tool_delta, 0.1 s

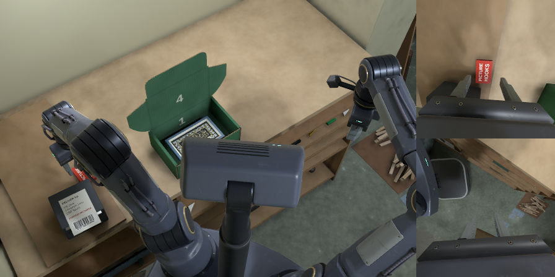R 370 1006 692, 0 100 0, 38 0 93, 38. L -369 1163 683, 1 100 0, 78 0 62, 67. Base. Camera 1239, -1 83 55, 100 1 0

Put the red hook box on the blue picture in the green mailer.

L501499522500501501500 B500500500
